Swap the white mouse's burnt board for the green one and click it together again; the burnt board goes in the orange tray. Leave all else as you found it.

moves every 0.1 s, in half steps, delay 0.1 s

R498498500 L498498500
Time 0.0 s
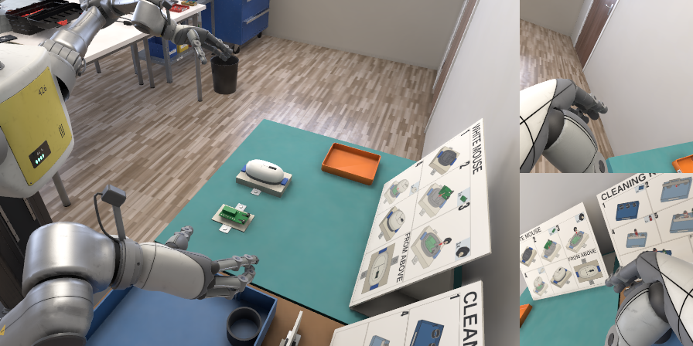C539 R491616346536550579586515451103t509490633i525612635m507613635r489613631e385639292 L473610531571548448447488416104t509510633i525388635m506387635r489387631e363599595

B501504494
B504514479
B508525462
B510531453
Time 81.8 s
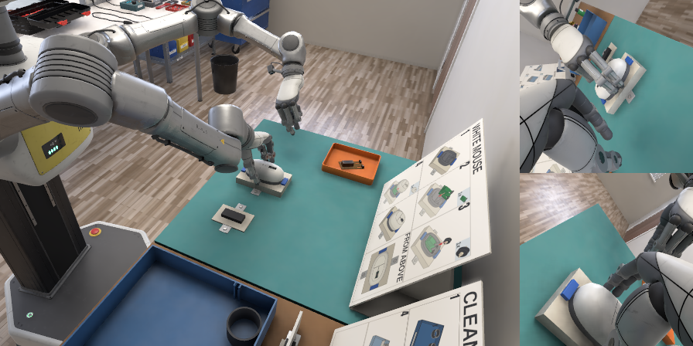C539 R511653442529595492539496592079t511507634i525602635m507603635r489546560e440557368 L535642480537591479542504591008t516467635i517432636m507453580r489457571e462589562

R505488505501506506500
R504492502502504504500
R500496500
hold
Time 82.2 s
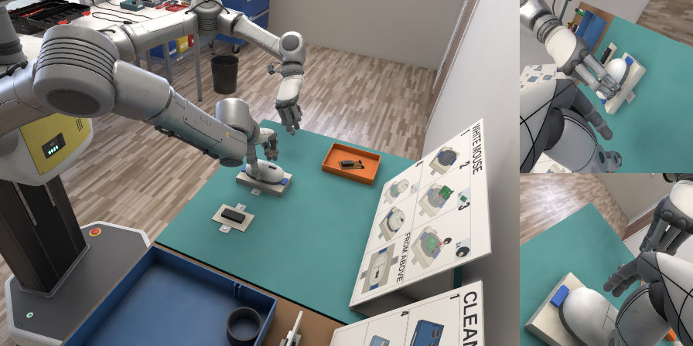C539 R513651443524597492542497591079t511507634i525602635m507603635r489546560e440555372 L535642480537591479542504591008t516467635i517432636m507453580r489457571e462589562

hold
Rt500501500i501498500m500499500r500497511
Rt501504500i501494500m500495500
Rt501508500i501491500m500492500
Rt502510500i500490500m500490500
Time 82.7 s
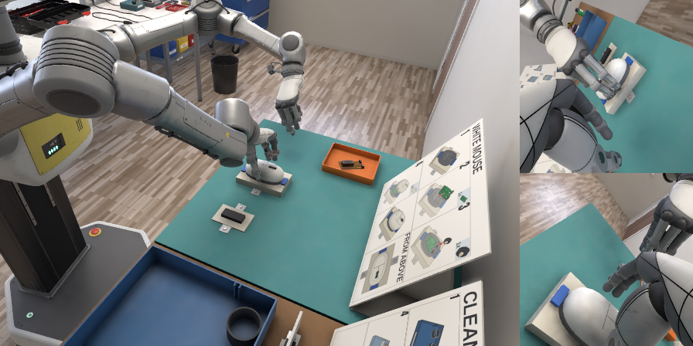C539 R513651443524597492542497591076t512508634i525599635m507601635r489543569e440555372 L535642480537591479542504591008t516467635i517432636m507453580r489457571e462589562

Rt502510500i500490500m500489500
Rt501509500i500490500m500489500
Rt499497500i500490500m500489500
Ri500501500m500490500
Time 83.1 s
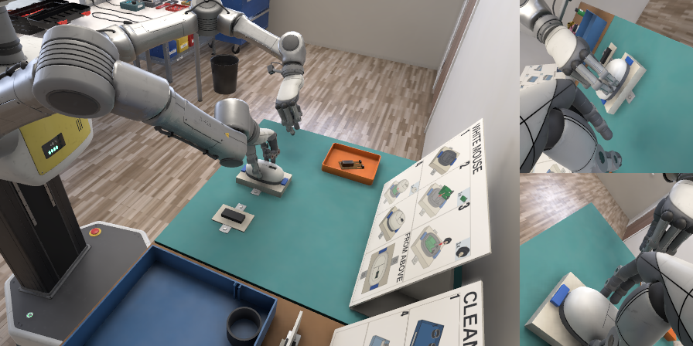C539 R513651443525597492542497591054t513517634i526586635m507588636r489543571e440555372 L535642480537591479542504591008t516467635i517432636m507453580r489457571e462589562

Rt500501500i499500500m500500499
Rt502526496i499489499m500491497r500500498
Rt505548485i498476495m499480492r500500497
Rt508559474i498468491m499470488r500500497
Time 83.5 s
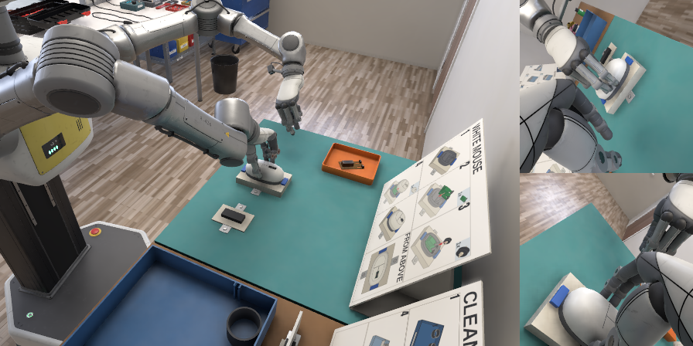C539 R513651443525597492542497591051t513516634i525584636m507583635r489543571e440555372 L535642480537591479542504591008t516467635i517432636m507453580r489457571e462589562

Rt507557474r500500497
Rt508558472i497465489m499468487r500500497
Rt508558472r500500497
Rt508558472r500501497
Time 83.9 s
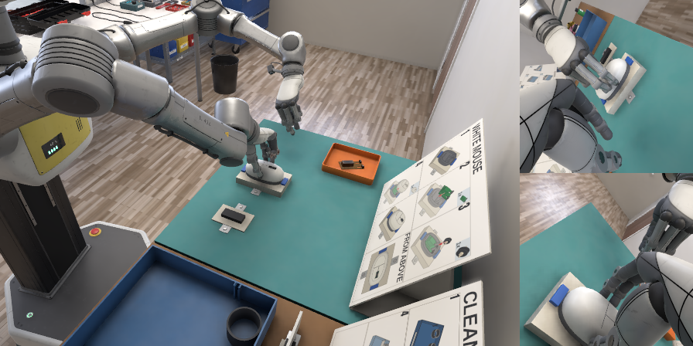C539 R513651443525597491542497591047t513519634i527583636m508582635r489544567e439555372 L535642480537591479542504591008t516467635i517432636m507453580r489457571e462589562

Rt508558472r500501497
Rt508559471r500501497
R496506500500498500500t508559471r500501497
R496512500t508558472r500501498
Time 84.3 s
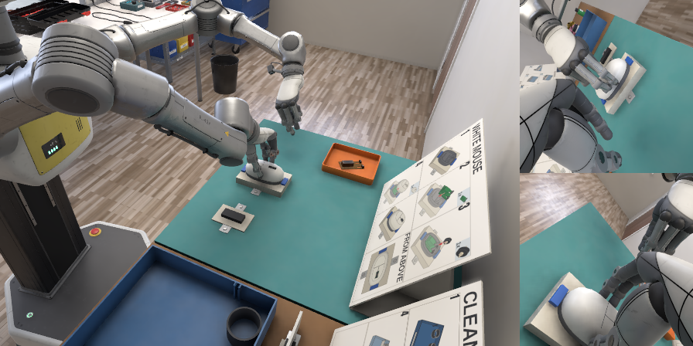C539 R513651443525597491543497590047t513519634i527583636m508581635r489545563e439555372 L535642480537591479542504591008t516467635i517432636m507453580r489457571e462589562

R496518500t508558472i495467489m498469487r500501499
R496522500t508559472r500501499
R496526500t508560471i496467490m497470488
R498530498t508560471
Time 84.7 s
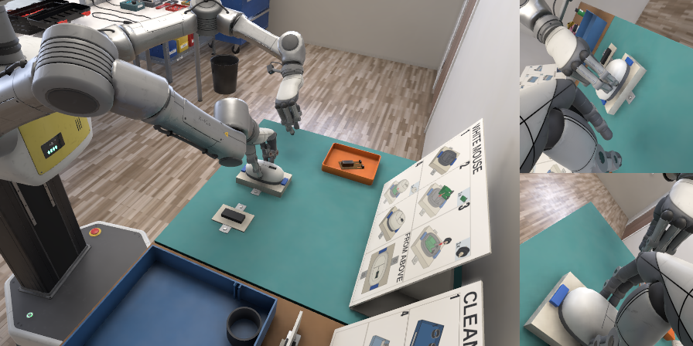C539 R513651443525596491542497591047t513518634i526582635m509581635r489546560e440555372 L535641480537591479542504591008t516467635i517432636m507453580r489457571e462589562

R496532498t509560471
R496534498t509561471
Rt509561471
Rt509561471
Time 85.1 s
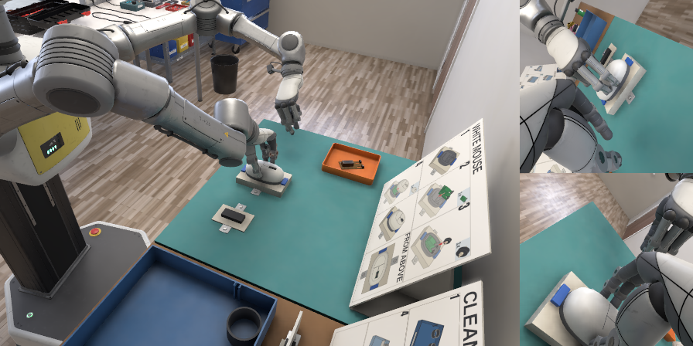C539 R513652444526596491542498591048t513517634i526582635m505580634r489546560e440556373 L534641480537591479542504591008t516467635i517432636m507453580r489457571e462589562

Rt509561471
Rt509561471
Rt509561471
R496526496t509561471
R496518496t509561471
R496512498t509561472
R496504498t509561472
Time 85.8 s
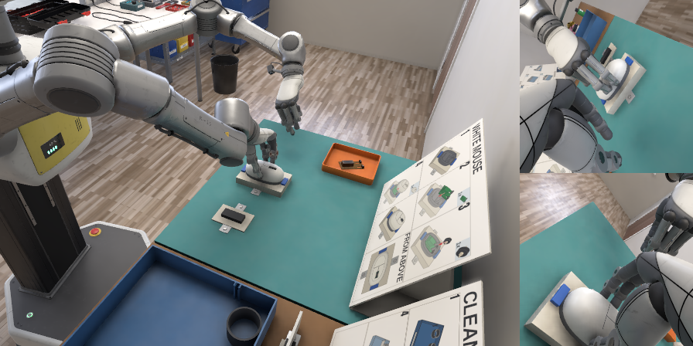C539 R513652444525596491541498591047t513517633i526582635m505580634r489546560e440556373 L535642480537591479542504591008t516467635i517432636m507453580r489457571e462589562

R496496498t509561471
R496492498t508561472
R496490498t508560472
Rt508560472
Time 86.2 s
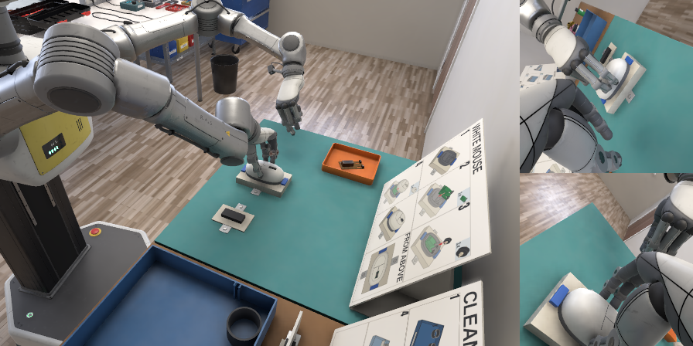C539 R513651443524597491541498591046t513518633i526581635m505580635r489546560e439555373 L535642480537591479542504591008t516467635i517432636m507453580r489457571e462589562

Rt508559472m501471487
Rt508557472
Rt505545483i497476493m500478491
Rt501516497i498492499m499492498
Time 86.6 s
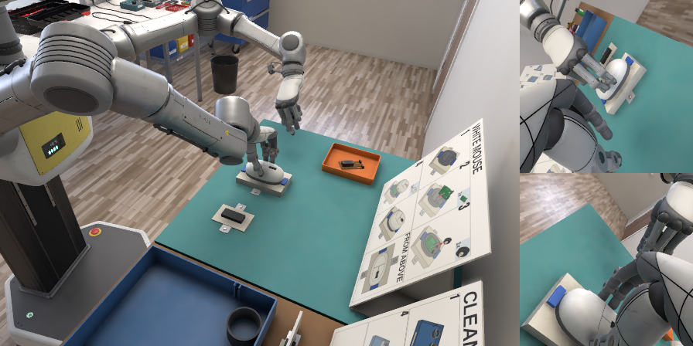C539 R513650443525596492542497591042t514521633i527580635m507579635r489546560e439554372 L535642480537591479542504591008t516467635i517432636m507453580r489457571e462589562

Rt500499500i500501500m499500500
Ri500501500m499501500
Rt500500499i500501500m499502500
hold
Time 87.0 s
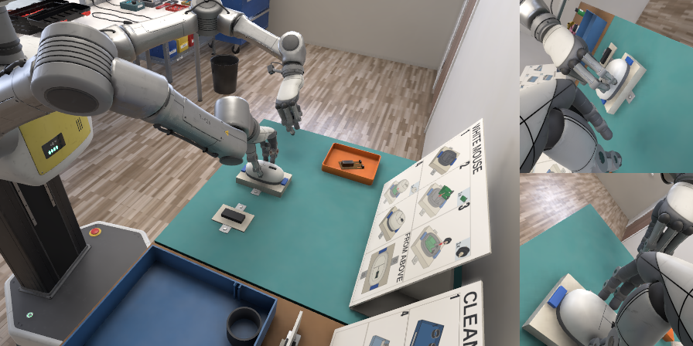C539 R513650443525597492542497591047t513518634i526583635m505580635r489546560e439555372 L535642480537591479542504591008t516467635i517432636m507453580r489457571e462589562

Rt500499500i500502500m500504501
Rt499495500i500507500m500508500r500499503
Rt499492501i500511500m501511500r500499506
Rt499492501i499511500m501510500r500499507
Ri499506500m502506500r500499506
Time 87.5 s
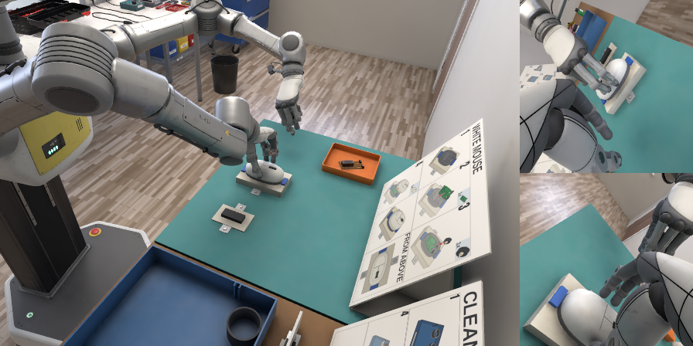C539 R513650443525597491542497591060t512513633i526590636m505589635r489545563e439555372 L535642480537591479542504591008t516467635i517432636m507453580r489457571e462589562

Rt500499500i500501500m501502500r500499505
R498500498i500498500m501499500r500499503
R498506498i500497500r500499502
R498510498
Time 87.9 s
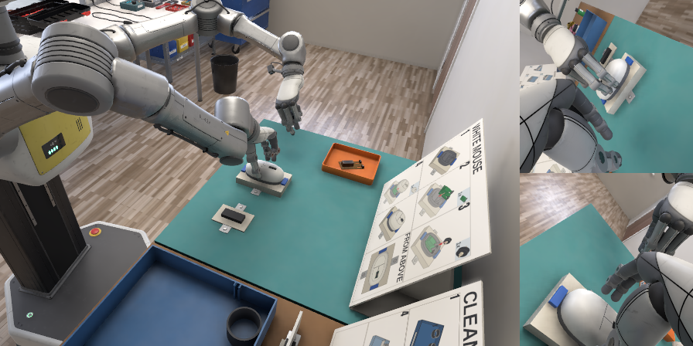C539 R513650443525597491542497591069t512509634i526595636m507594635r489544570e439555372 L535642480537591479542504591008t516467635i517432636m507453580r489457571e462589562

R498514500
R498512500
R496506500
hold
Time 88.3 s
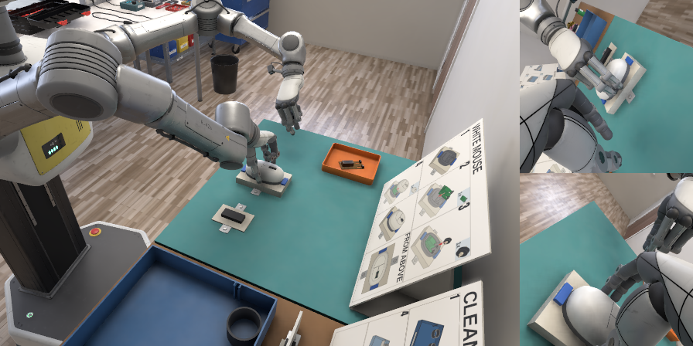C539 R513653443524597491542498591068t512509634i526593636m507593635r489543571e440557372 L535642480537591479542504591008t516467635i517432636m507453580r489457571e462589562

R498498498
hold
Rt500502500i500499500m500498500
Rt501505500i500495500m500495500
